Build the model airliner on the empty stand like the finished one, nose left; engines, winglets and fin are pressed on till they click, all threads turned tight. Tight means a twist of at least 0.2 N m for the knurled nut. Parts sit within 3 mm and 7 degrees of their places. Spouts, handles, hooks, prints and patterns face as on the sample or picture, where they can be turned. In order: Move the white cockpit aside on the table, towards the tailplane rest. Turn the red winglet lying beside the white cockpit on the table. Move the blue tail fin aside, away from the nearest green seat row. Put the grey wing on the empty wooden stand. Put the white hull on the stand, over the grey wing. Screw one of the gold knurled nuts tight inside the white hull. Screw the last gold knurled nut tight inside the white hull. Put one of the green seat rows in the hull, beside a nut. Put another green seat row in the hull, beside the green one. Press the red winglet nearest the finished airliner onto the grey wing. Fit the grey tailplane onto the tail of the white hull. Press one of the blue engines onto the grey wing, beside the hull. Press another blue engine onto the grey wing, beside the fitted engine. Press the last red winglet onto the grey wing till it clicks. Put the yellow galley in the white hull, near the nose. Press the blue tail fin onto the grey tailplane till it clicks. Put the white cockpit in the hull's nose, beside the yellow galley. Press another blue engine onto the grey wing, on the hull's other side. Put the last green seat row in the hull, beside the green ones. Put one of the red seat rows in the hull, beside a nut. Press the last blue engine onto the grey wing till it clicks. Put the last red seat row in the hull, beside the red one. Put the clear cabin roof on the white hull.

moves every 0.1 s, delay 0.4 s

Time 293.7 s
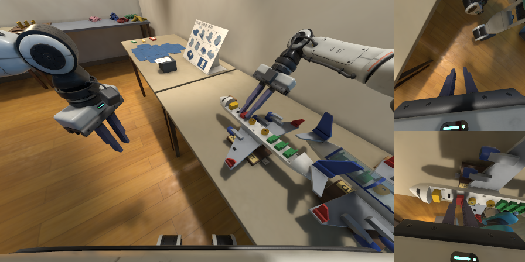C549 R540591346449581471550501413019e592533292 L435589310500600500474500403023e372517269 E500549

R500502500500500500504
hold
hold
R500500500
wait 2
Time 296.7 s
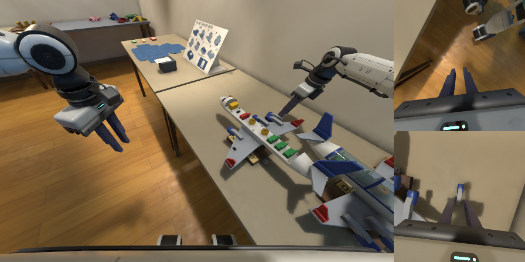C549 R599609370490598515582500557031e602538285 L435589310500600500474500403023e372517269 E500549

R499512499e498501501 Le500500500
R499514499
R500512500
R500511500
R500507501
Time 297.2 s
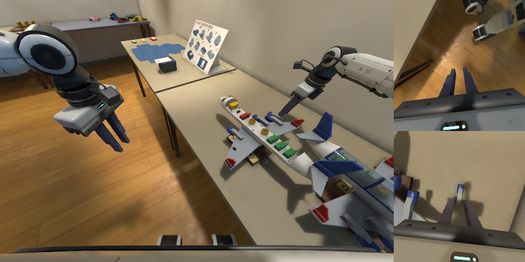C549 R598611370490598514582500557031e602538285 L435589310500600500474500403023e372517269 E500549

R500503500
hold
hold
R500500500500500500469
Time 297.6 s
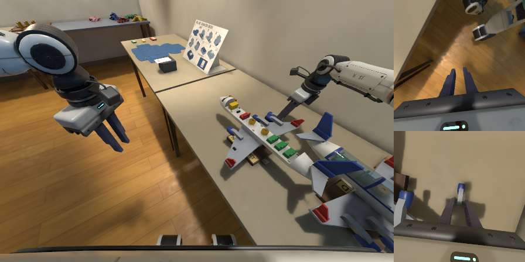C549 R598616370490598514582500557031e602540285 L435589310500600500474500403023e372517269 E500549

hold
hold
hold
hold
hold
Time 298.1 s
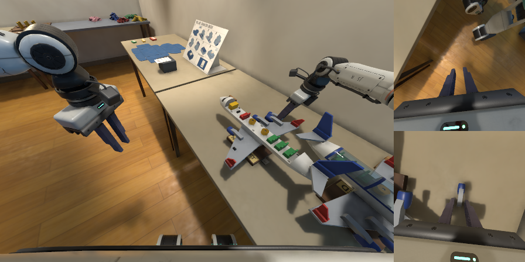C549 R598617370490598514582500557031e602540285 L435589310500600500474500403023e372517269 E500549

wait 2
R500491500
R499480499
R494466495
R487455490
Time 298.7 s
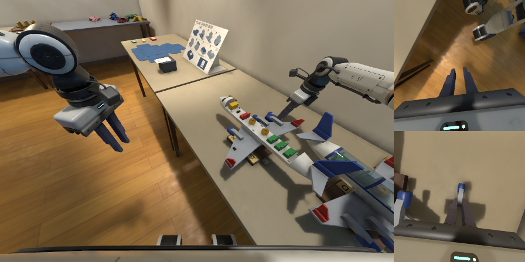C549 R598617370490598514582500557013e602540285 L435589310500600500474500403023e372517269 E500549

R478454482499501500500
R469459475
R464465471499501501500
R461468469499501501500
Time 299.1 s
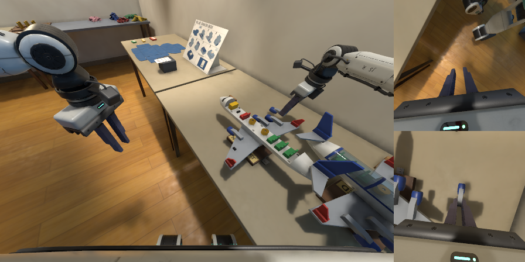C549 R595603367490598515582499557013e605533282 L435589310500600500474500403023e372517269 E500549

R459471468499502501500
R457474467
R456481465499501501500e502487493
R454487464499501501500
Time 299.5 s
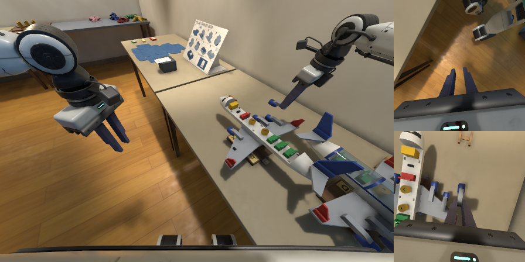C549 R580586355491598515583499555013e611525275 L435589310500600500474500403023e372517269 E500549

R453495464499502500500
R453502464
R453508463499501501500
R454512464
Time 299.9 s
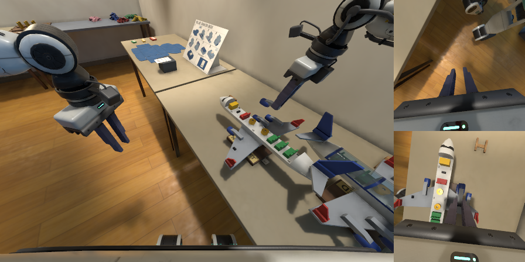C549 R561577340491598515585500553013e613520271 L435589310500600500474500403023e372517269 E500549

R455515465500501501500e486493512
R457518467500502501500
R470524476
R485530487
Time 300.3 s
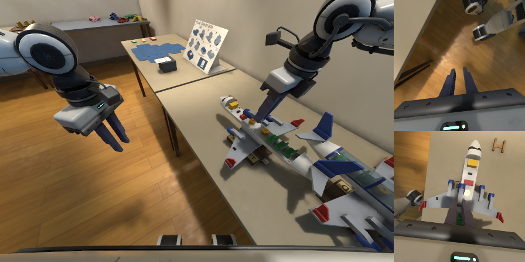C549 R540580325492598515586499551013e609518274 L435589310500600500474500403023e372517269 E500549

R494526496
R498517500
R500509500
hold
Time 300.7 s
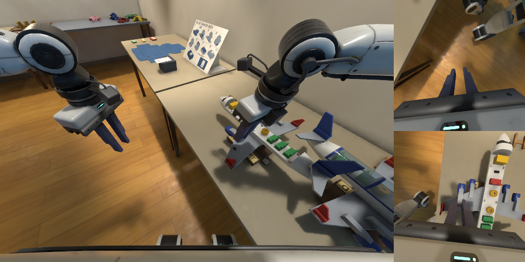C549 R527590314492598515587499550013e604518280 L435589310500600500474500403023e372517269 E500549

hold
hold
R500503500
R500507500
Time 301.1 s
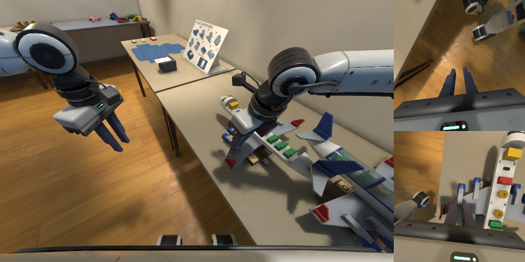C549 R526595314491598515587500550013e604520281 L435589310500600500474500403023e372517269 E500549

R500508500
R500508500
R500508500
R500508500
R500510500
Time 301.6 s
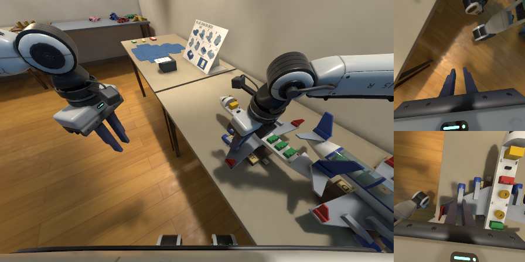C549 R526597314491598515587500550013e604521281 L435589310500600500474500403023e372517269 E500549

R500513500
hold
hold
R500508500
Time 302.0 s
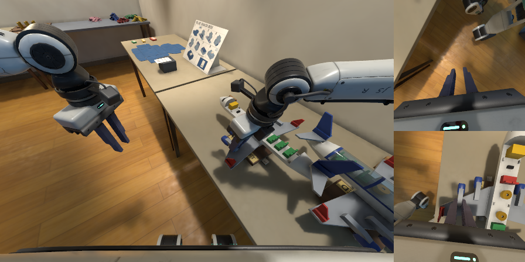C549 R526599314491598516587500550013e604522282 L435589310500600500474500403023e372517270 E500549

R500505500
R500501500e498496500
R500498500
hold
hold
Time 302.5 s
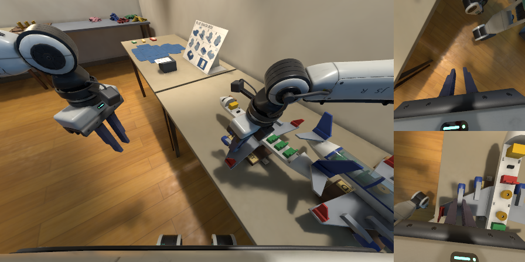C549 R526599314491598515587500550013e604522282 L435589310500600500474500403023e372517270 E500549

R500500500
hold
hold
hold
R500500500500500500510
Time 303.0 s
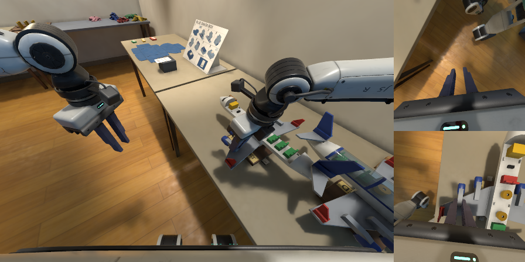C549 R526599314491598515587500550013e603521281 L435589310500600500474500403023e372517269 E500549

hold
hold
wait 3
R500489500 L497497492
R500476500 L493493483
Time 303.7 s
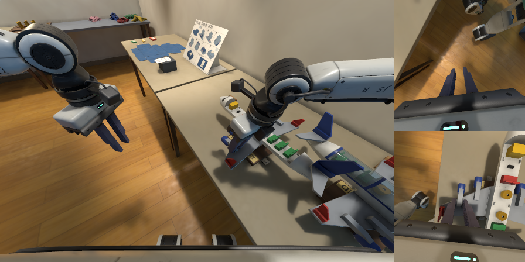C549 R526599314491598515587500550023e603521281 L435589310500600500474500403023e372517269 E500549

R500461500 L488489475
R501450500 L486487472
R500443500 L489489477
R500443500e494475492 L493493484
R500449500e493476493
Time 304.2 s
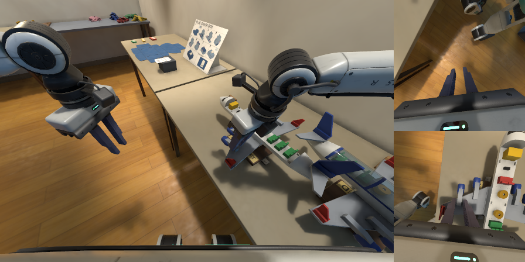C549 R526592314491598515587500550023e604517280 L433587305500600500474500404023e368518264 E500549

R500457500 L499500498
R500470500
R500482500
R500491501
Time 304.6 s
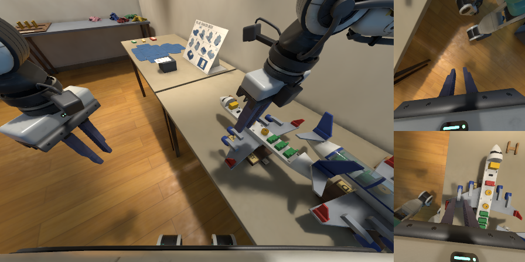C549 R527567314491598516587500550023e602507276 L429583296500600501474501403023e364519257 E500549

hold
R500501500
hold
hold
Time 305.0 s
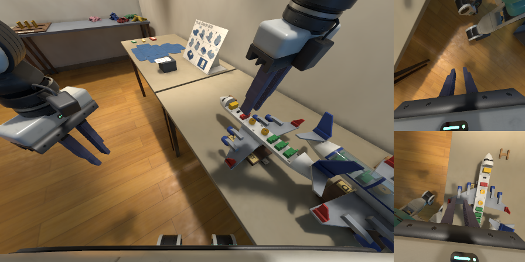C549 R527555314491598515587500550023e601504275 L429583296500600500474500403023e364519257 E500549

hold
B500500498
B499500493
B497500485
B496500477
B495500469
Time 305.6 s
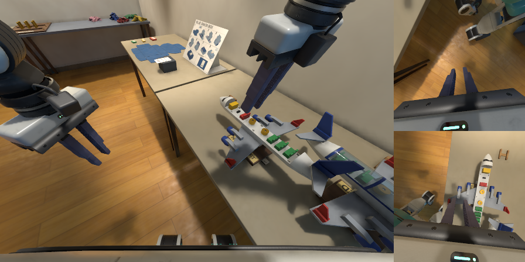C549 R527555314491598515587500550023e601504275 L429583296500600500474500403023e364519257 E500549

B493500462
R501500500 B492500456
L501499500 B491501449
B490501443
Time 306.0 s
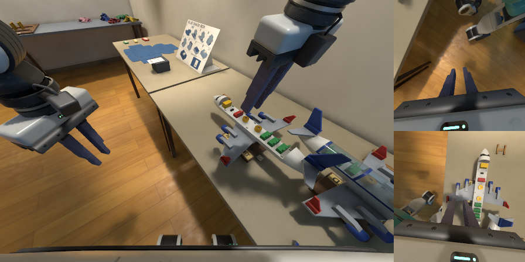C549 R527555314491598515587500550023e601504275 L429583296500600500474500403023e364519257 E500549

B489501438
L500500500 B488501433
B488501428
R500500499 B487501425
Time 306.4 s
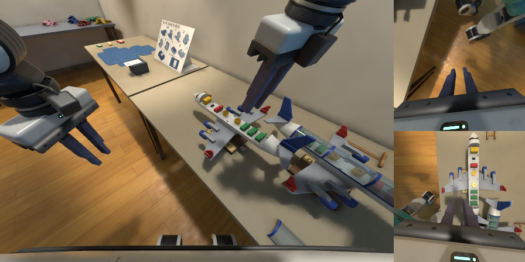C549 R527555314491598515587500550023e601504275 L429583296500600500474500403023e365519257 E500549

B487501423
B486501421
B486501419
R501500500 L501500500 B486501419
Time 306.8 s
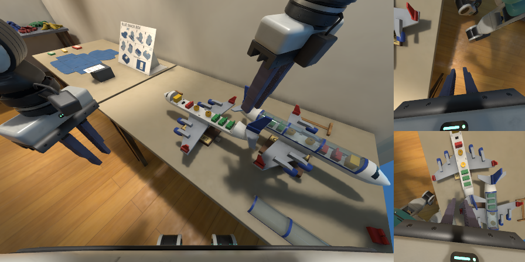C549 R527555314491598515587500550023e601504275 L429583296500600500474500403023e365519257 E500549

B486501419
R500500500 B486501420
B486501422
B487501425
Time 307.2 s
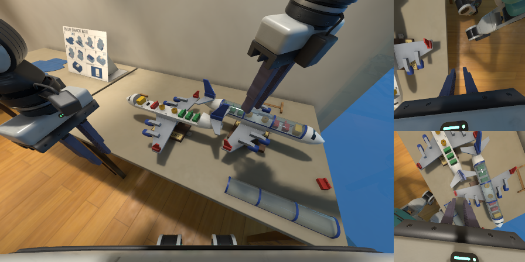C549 R527555314491598515587500550023e601504275 L429583296500600500474500403023e365519258 E500549

L499500500 B488500429
B489500433
B489501437
B490501442
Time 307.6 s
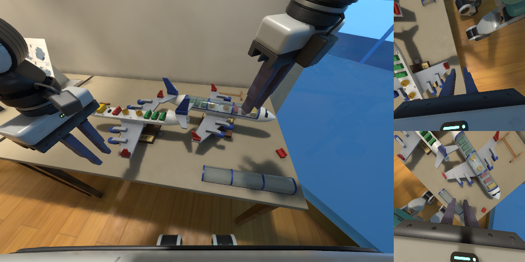C549 R527555314491598515587500550023e601504275 L429583296500600500474500403023e365519258 E500549

R499500500 B491500448
B492500455
B493500461
R499500500 B494500468
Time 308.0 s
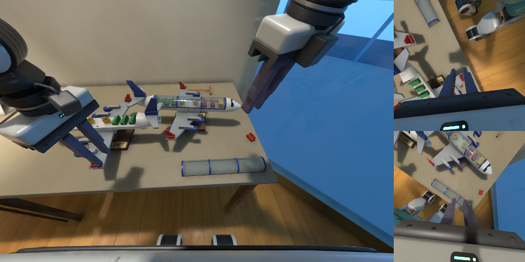C549 R527555314491598515587500550023e601504275 L429583296500600500474500403023e365519258 E500549

B496500476
L499500500 B497500484
R499500501 L499500499 B499500492
hold
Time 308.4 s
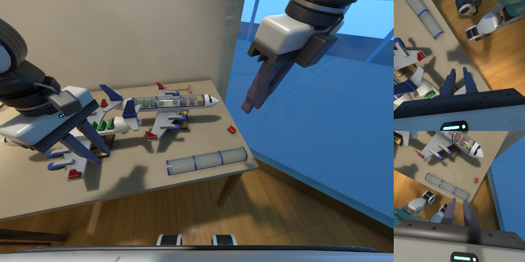C549 R527555314491598515587500550023e601504275 L429583296500600500474500403023e365519258 E500549

hold
R500500500
L500500500
hold
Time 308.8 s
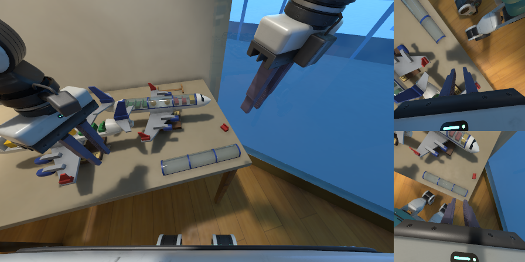C549 R527555314491598515587500550023e601504276 L429583296500600500474500403023e364519257 E500549

hold
R508498500499500500500 L509502505501506499530
R518496499498500499500 L520506512502513497500
R531493499497500498500 L534510522504522496500
R540490500497500498500 L545512529506529495500
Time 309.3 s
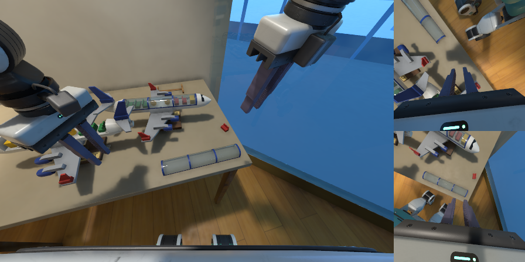C549 R527555314491598515587500550023e601504276 L429583296500600500474500403023e364519257 E500549

R541490500497500498500 L552514532508533494500e526497536
R536491499497500498500 L555515534510535494500e527500535
R525493499497500498500 L555515534511536495500e528505534
R515496499 L555514534512535495500e531508532
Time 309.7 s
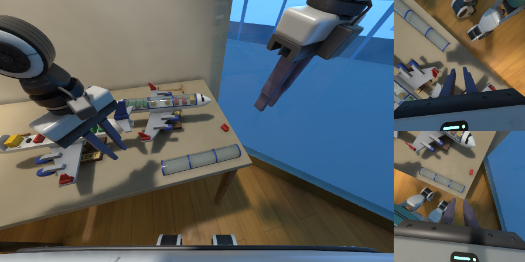C549 R539552314493599511587500550023e607506271 L443587305506600505445507417042e371518268 E500549

R507499500 L555514535513535496500e532510530
L555514535514535497500e533512528
L555514535516534497500e534514525
L555514535517533498500e535514522
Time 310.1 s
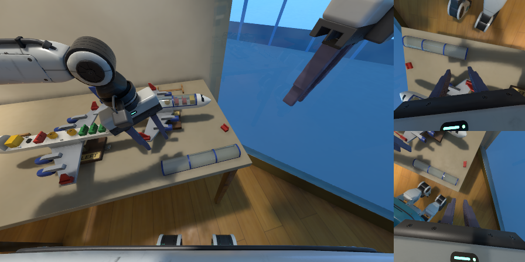C549 R551549313495600508587501550023e611508267 L467593319518597513412522458053e385519284 E500549

L555514535518533499500
L555514535519532500500
L554513535520532500500
L553513534520531501500e541517512
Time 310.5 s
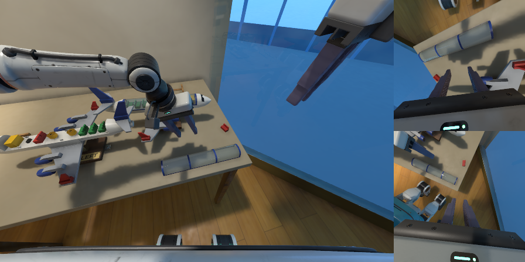C549 R551549313495600508587500550023e611508266 L492600334531593521405528514053e401525295 E500549

L547512530519526502500
L540509526517522502500
L528506519513516501500
L517504512509509500500
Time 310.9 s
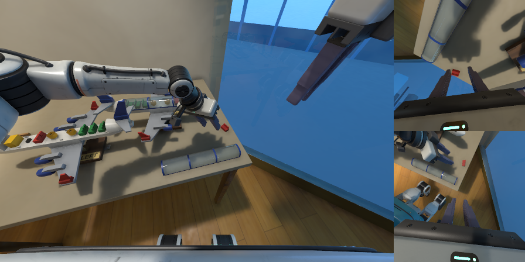C549 R551549313495600508587500550023e611508266 L516606349542586528424517563053e419533302 E500549

L508501507505504500500
L502500503
hold
hold
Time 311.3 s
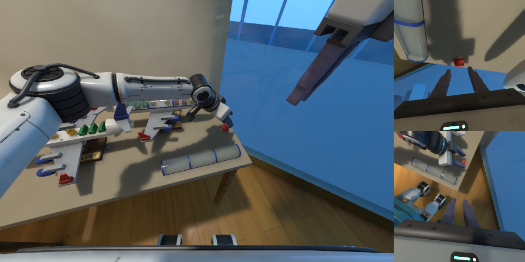C549 R551549313495600508587500550023e611508266 L529610357548581533443501582053e430539304 E500549

hold
hold
L499507500
L499514500
L500518500
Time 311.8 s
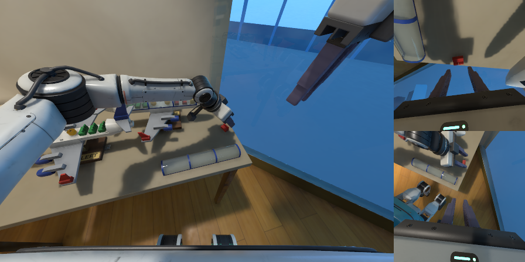C549 R551549313495600508587500550023e611508266 L530610358548581533443500582053e431539304 E500549

L500517500
L500514500
L500510500
L500505500
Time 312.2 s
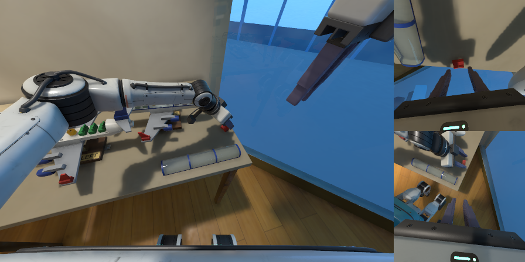C549 R551549313495600508587500550023e611508266 L530615357548581533443500582053e431542304 E500549

Le500499500
hold
L500500500499500500476
hold
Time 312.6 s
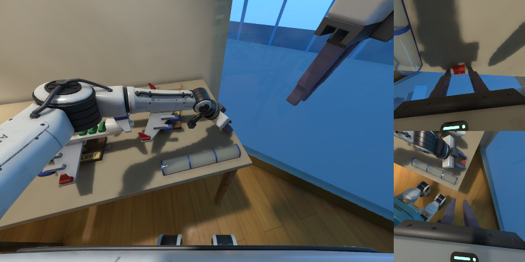C549 R551549313495600508587500550023e611508266 L530619357548581533443500582053e432545303 E500549

hold
hold
hold
hold
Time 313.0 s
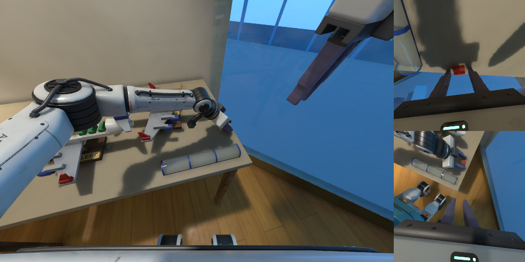C549 R551548313495600508587500550023e611508266 L529619358548581533443500582053e432544303 E500549

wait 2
L500490500
L500478500
L499462500e494478501
L498450499500501500500e492469499
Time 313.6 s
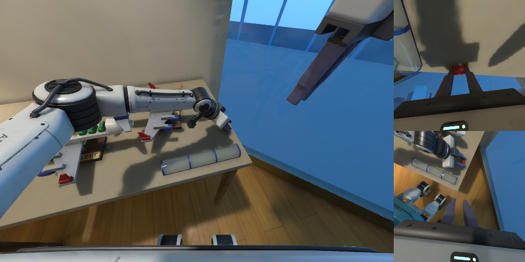C549 R551548313495600508587500550023e611508266 L529619358548581533443500582035e432544303 E500549

L490445497
L480446496500501500500
R500499500 L468452493500502500500
L457461490499503500500
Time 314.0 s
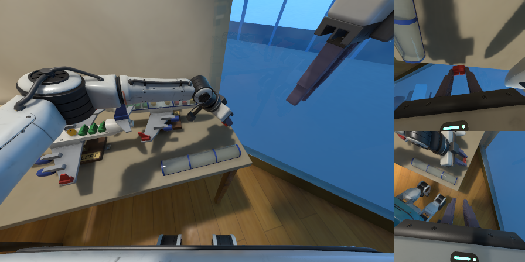C549 R551549313495600508587500550023e611508266 L529604357549581533444500583035e429536303 E500549

L450471489499503500500e452487485
L445478488499504501500e451490481
L443481487499504501500e450497477
L444481487499503500500e454499475
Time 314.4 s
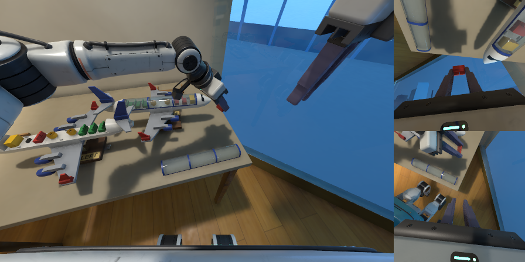C549 R551549313495600508587500550023e611508266 L515582355549581532446500584035e414526300 E500549

L444481488499503501500e457500472
L443481488500504501500e461502471
L443483487500504501500e463505469
L442485487499503500500e467504468
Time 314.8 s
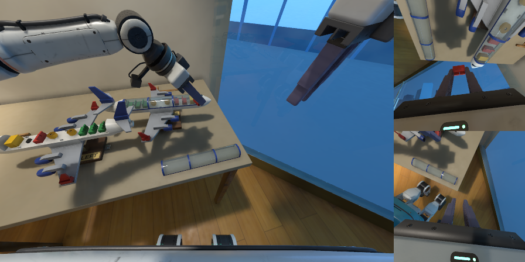C549 R551549313495600508587500550023e611508266 L491573349551581529450500587035e392523290 E500549

L442487487499503500500e470506467
L441488488499504501500e474508468
L440490488499504501500e478507469
L440492487499503500500e480507468
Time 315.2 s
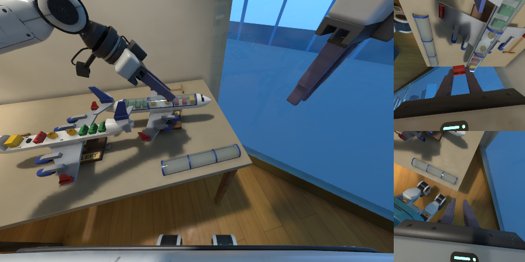C549 R551549313495600508587500550023e611508266 L466565344552581527454500589035e376525277 E500549

L440494487500503500500e483506469
L440496487500504501500
L440498487499504501500
L441500487499503500500
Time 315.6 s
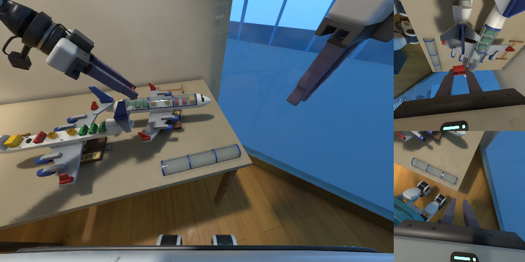C549 R551549313495600508587500550023e611508266 L439560338553581523459500591035e365528262 E500549

L441502487500503500500
L440504487500503501500
L441505487500503501500
L441506487500504501500
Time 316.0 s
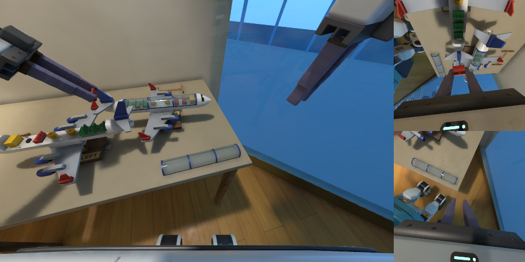C549 R551549313495600508587500550023e611508266 L413558332555581520465500594035e360531251 E500549

L440506488499504501500
L441507488499503501500e502496505
L441508488500503501500e503493510
L443512488500503501500
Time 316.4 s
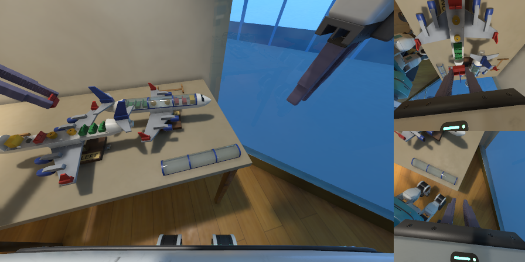C549 R551549313495600508587500550023e611508266 L386560327556581518470500595035e358533246 E500549

L456528490500502501500
L470543494500501501500
L483547497
L495543500
